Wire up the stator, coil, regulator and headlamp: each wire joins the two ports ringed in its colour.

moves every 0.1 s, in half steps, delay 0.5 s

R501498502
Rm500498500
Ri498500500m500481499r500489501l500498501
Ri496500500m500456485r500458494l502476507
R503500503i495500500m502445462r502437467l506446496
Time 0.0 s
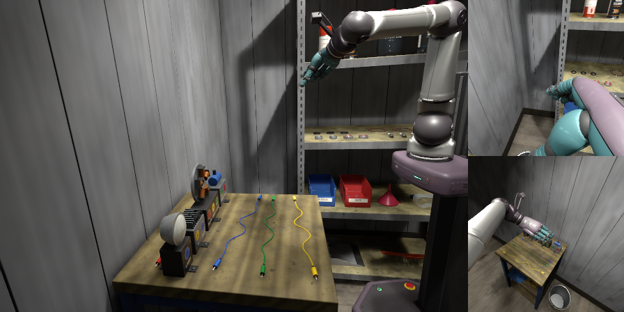C517 R559510493445576534532482593096t515488623i521606624m504606625r487607622l472604602e662473482

Rm502459456r503449447l507439468
Ri498500500m502482469r502476456l505461455
Rr501496479l501489465
Rm500499494l500501483
Rt500501500i500499500m500500495r500501495
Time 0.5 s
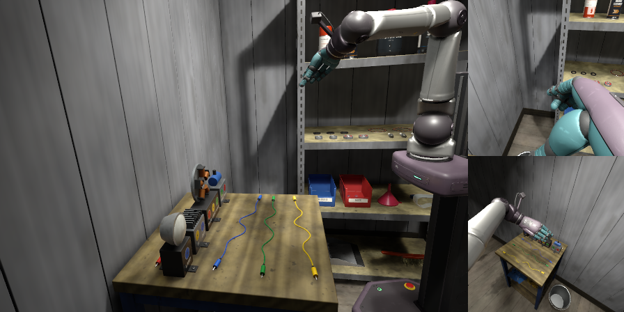C517 R558510493445576534532481593086t515488623i518605624m504573618r487577620l473589608e661473482

R499504504t500511501i500489501r500501496l501500497
R495514505t500514501i500488501
R492518506t500514499i499485495
Rt500511493i500486488
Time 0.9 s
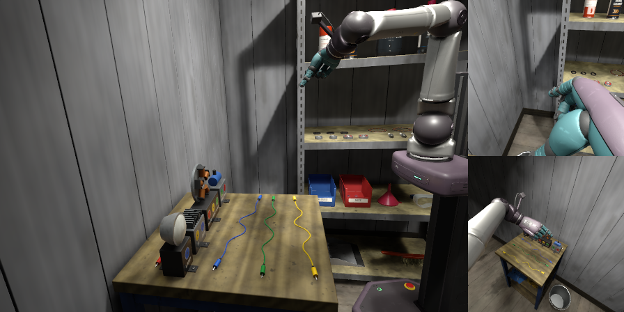C517 R559510493445576534532481593072t515488623i516605624m506544579r490539570l478539564e661473482

Rt500513485i500487483
Rt500511485i501490488
Rt501511489i501490494
Rt501510495i501490499
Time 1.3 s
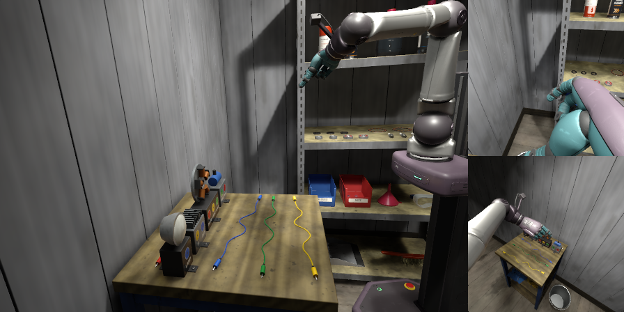C517 R558511493445576534532481593054t515499624i516594625m506544574r490540566l479539560e661473482

Ri501495500
Rt501503499i501496500
R503498503i500498500
R505498505
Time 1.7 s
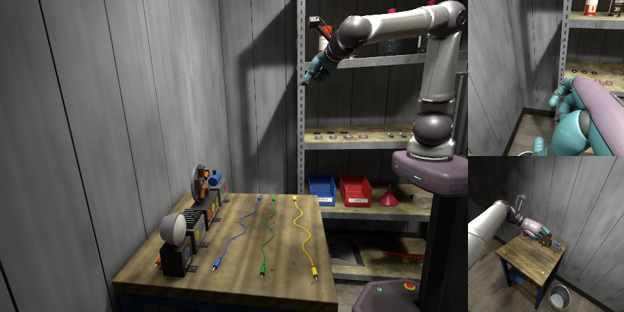C517 R557513493445576534532481593030t516515610i516576608m506544574r490540566l479539560e660473481

Rt500503500
Rt500502500i501497499r500500499l500500499
Rt500506498i501493497m500500497r500500497l500500498
Rt500502499i500498499m501500500r500500499l500500499
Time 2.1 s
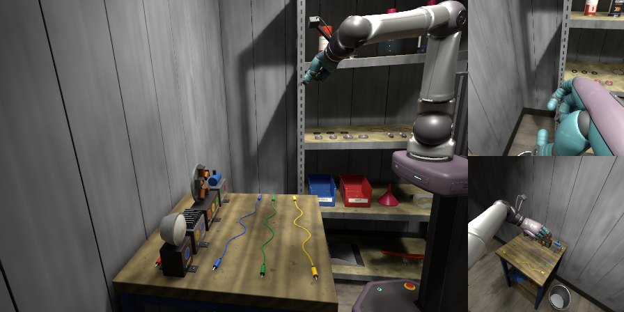C517 R557513493445576534532481593018t517523606i517569608m506544574r490540566l479539560e660473481

Rt500500501i499503501m500500501r500500501l500500501
B501501500
Rt500499501 B504506500
B510515500
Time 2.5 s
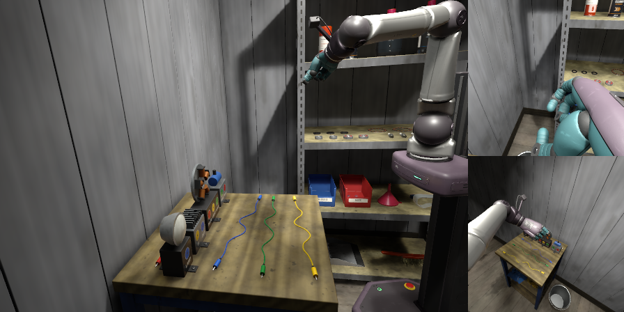C517 R558513493445576534532481593015t517525606i518566607m506544574r490540566l479539559e661473482

B517525500
B523535500
B528543500
B533550500
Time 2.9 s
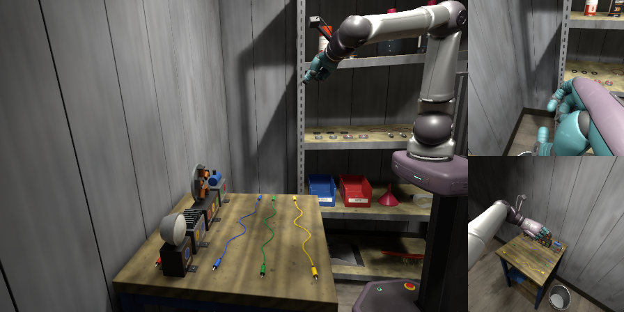C517 R557513493445576534532482593014t517526607i517567608m506544574r490540566l479539560e661473482

B536554500
B537556499
B537557499
B537555500
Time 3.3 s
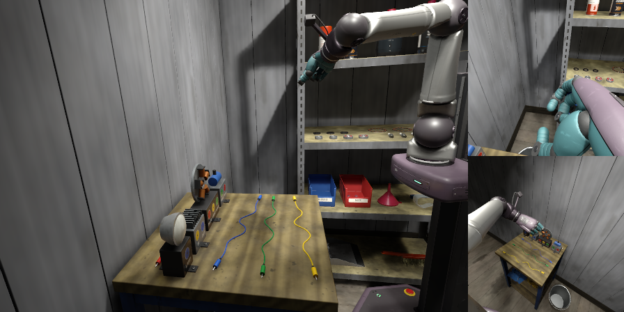C517 R551512482445576534532482593015t517526607i517568608m506544574r490540566l479539560e655473472

B534552500
B531546500
B526539500
B520531500
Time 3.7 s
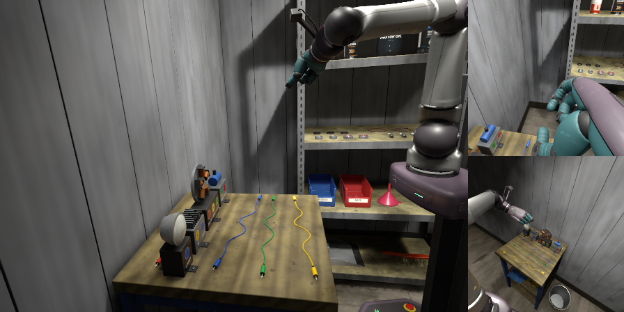C517 R536513458445576534532481593015t517526607i517568608m506544574r490540566l479539560e642473450

B514521500
B507511500
hold
hold
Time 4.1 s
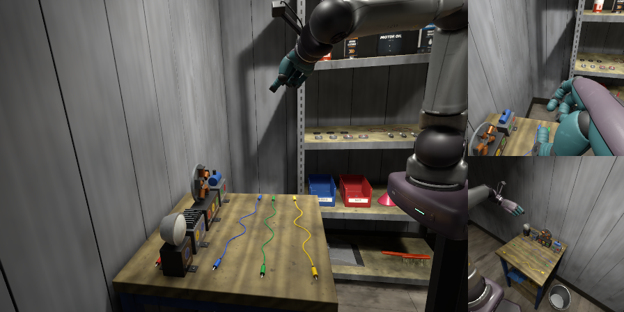C517 R523513436445576534532481593015t517526607i517568608m506544574r490540566l479539560e628473427

hold
hold
hold
hold
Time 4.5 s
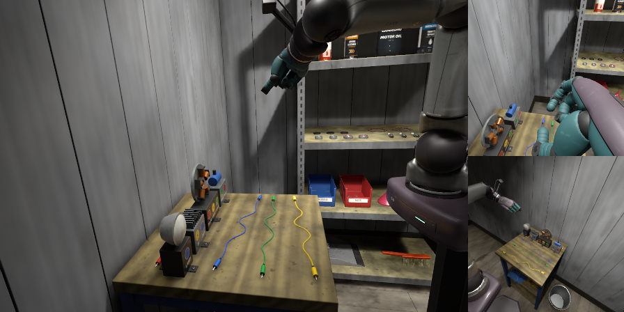C517 R519513428445576534532481593015t517526607i517568608m506544574r490540566l479539560e622473417

hold
hold
hold
R498502506500502500500
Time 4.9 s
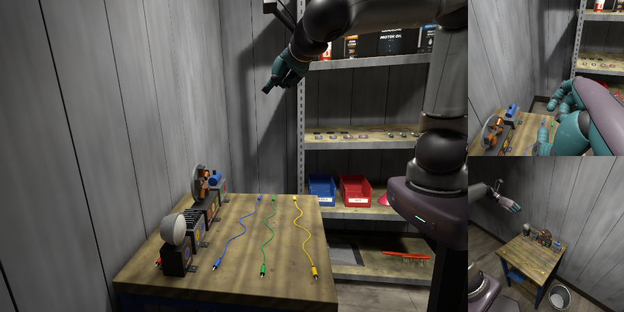C517 R519513429445576534532481593015t517526607i517568608m506544574r490540566l479539560e622473417

R495508511499506502500
R488516520498512501500
R482526528497518503500e463508484
R475536537495524503500e449512480
R468546547495530503500e436516483
R465556559493534502500e426522484
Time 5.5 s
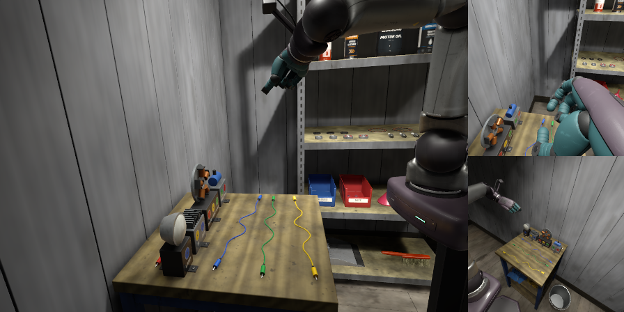C517 R519513429446576535533481593015t517526607i517568608m506544574r490540566l479539560e622473417

R464568571493538502500e416526489
R465580584491542502500e407532499
R467592597491546504500e399538512
R471604608489550503500e394544525
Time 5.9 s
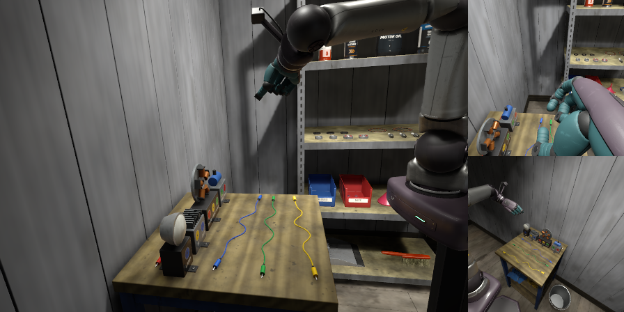C517 R515517433448576539543484589015t517526607i517568608m506544574r490540566l479539560e617474414

R478614618487552503500e394548539
R489620625485554502500e396554555
R500624631485554502500e402556569
R510624631485554502500e409560581
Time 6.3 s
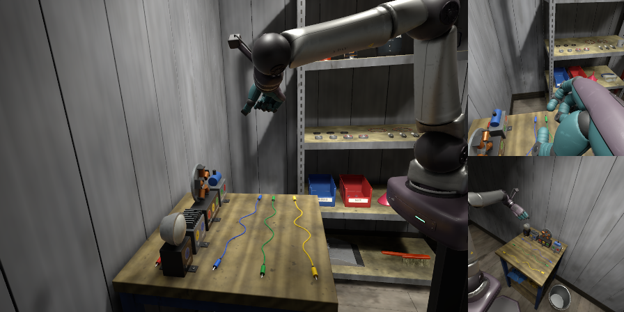C517 R509529445457578547562487578015t517526607i517568608m506544574r490540566l479539560e604478412

R519622628485554502500e422560589
R529618620485552502500e433560594
R536610609485550502500e446558593
R540600598485544500500e459554588
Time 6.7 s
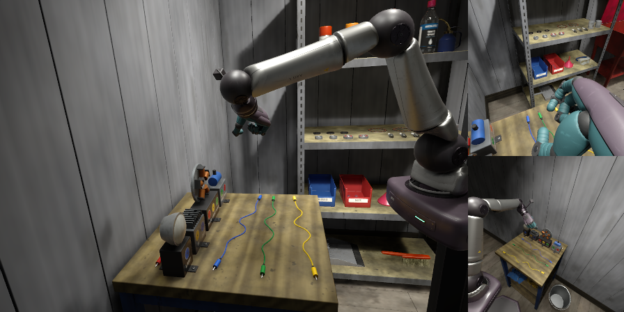C517 R506548465471581552583493556015t517526607i517568608m506544574r490540566l479539560e586486417

R539588583487540501500e470550581
R537574568489534501500e479542569
R531556552491526502500e487534556
R523538535493518502500
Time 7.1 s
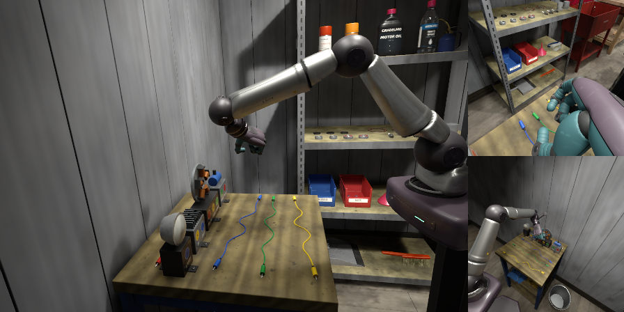C517 R509569486487585551596498528015t517526607i517568608m506544574r490540566l479539560e572496431

R515522521498510501500
hold
R503502503500502500500
hold
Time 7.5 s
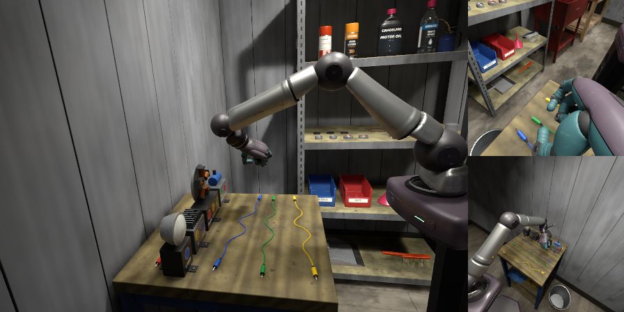C517 R516584499498588547600499506015t517526607i517568608m506544574r490540566l479539560e566504445

hold
hold
hold
hold
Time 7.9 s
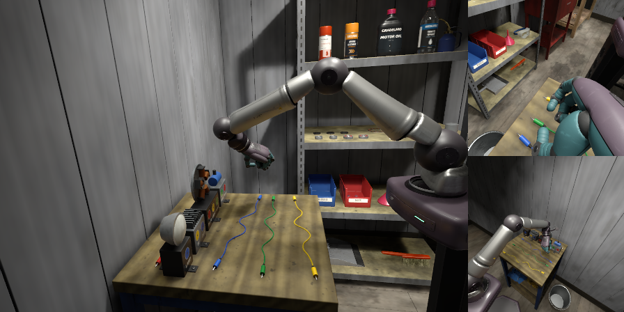C517 R518588503500589546600500499015t517526607i517568608m506544574r490540566l479539560e565507450

R502498499
R503498497
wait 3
R501508502
R503520505
R503542511
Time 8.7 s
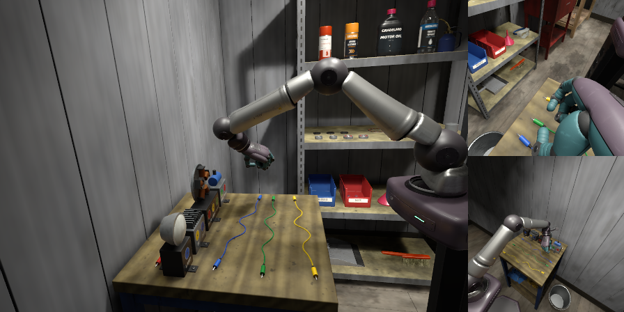C517 R518588503501589545600500499015t517526607i517568608m506544574r490540566l479539560e565507450

R504560516
R504582522e479544530
R503596526e481552540
R505602526
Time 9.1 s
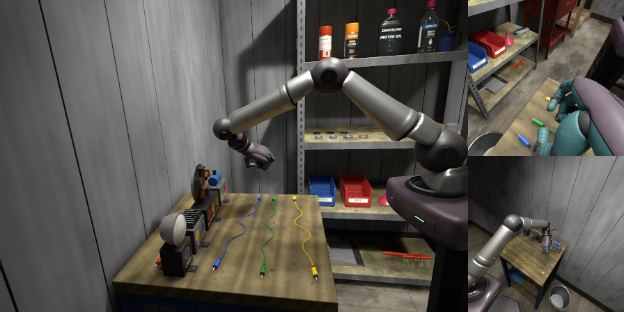C517 R518589503501589545600500499015t517526607i517568608m506544574r490540566l479539560e565507450

R504598522499502502500
R504586516
R504568509
R503548505
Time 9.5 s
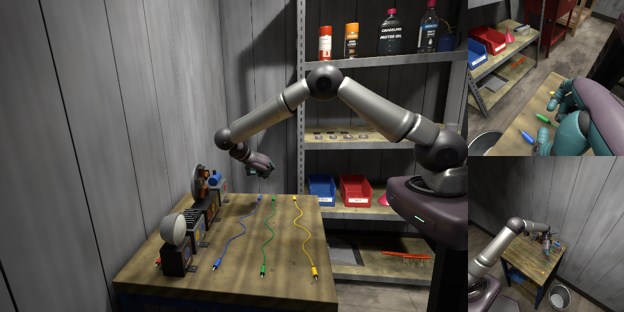C517 R518599505501589545600500499015t517526607i517568608m506544574r490540566l479539560e563512453

R503530503
R502516501
hold
hold
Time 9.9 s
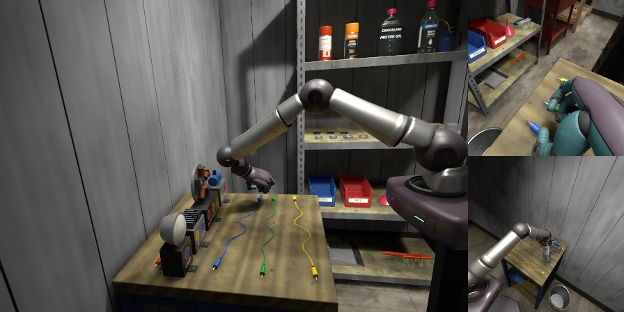C517 R519615509501589545600500498015t517526607i517568608m506544574r490540566l479539560e559521458

hold
hold
R502504501500502500500
R500508500500504500500
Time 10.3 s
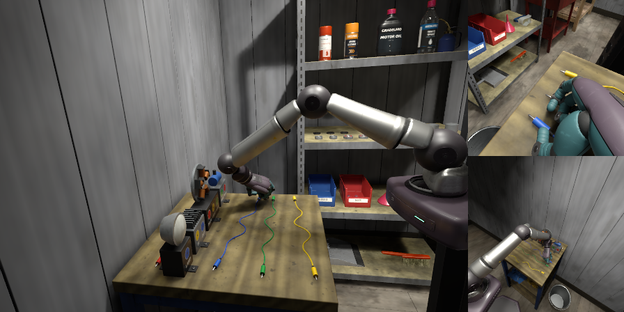C517 R519621510501589545600500498015t517526607i517568608m506544574r490540566l479539560e558525460

R499512502500506500500
R499512502500506500500
R500512500
R502514499
R502514499
R500512500
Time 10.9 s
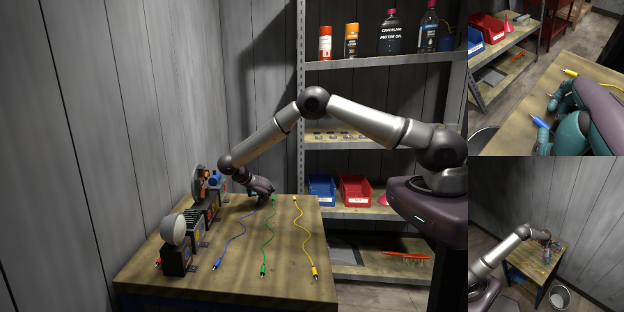C517 R519622510501589545600500497015t517526607i517568608m506544574r490540566l479539560e558526460

R500510500
R500510500
R502510499
R502498499
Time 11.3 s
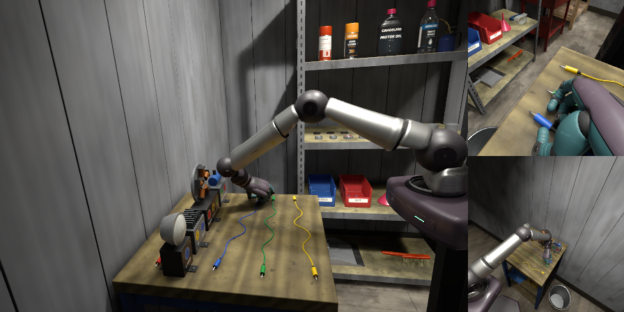C517 R519624510502589545600500495015t517526607i517568608m506544574r490540566l479539560e557529461

hold
hold
hold
hold
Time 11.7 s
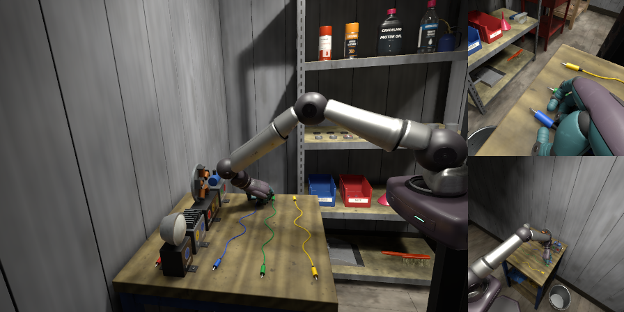C517 R518626510502589545600500495014t517526606i517568608m506544574r490540566l479539560e556530461

hold
R504500501501502498500t500502500i500498500
R504502501t500505500i500495500e502508509
Re503510513
R502504499i501495500
R502504499i501495500
Ri501495500
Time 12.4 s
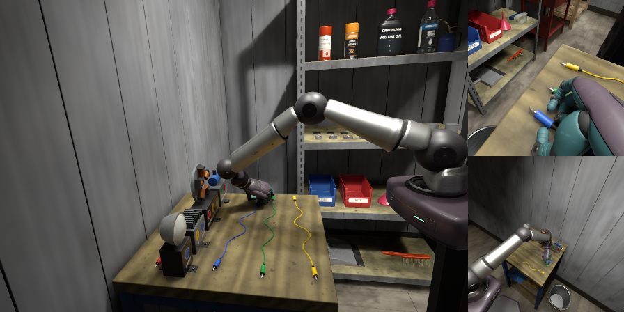C517 R518626510502589545600500495015t517526606i517568608m506544574r490540566l479539560e556530461

Rt499497500i500495500
Ri500495500
R502498501i500495500
R500490500500498500500i500495501
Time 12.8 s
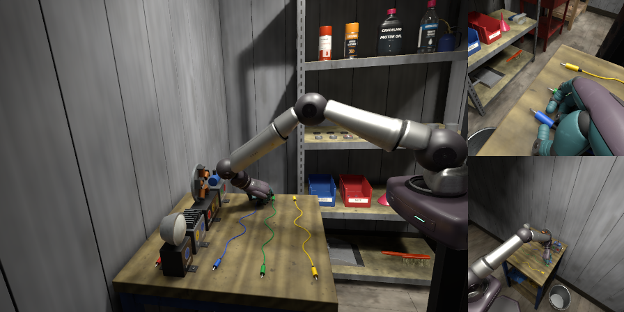C517 R519626510503589545600499494008t518530606i518563608m506544574r490540566l479539560e557531462

R502474501500490500500i501495500
R502456501500480500500t500504499i501496498
R499442502500464500500t501513495i502490492m500500497r500500498l500500498
R495438505499450502500t502521490i503484487r500500497l501500497
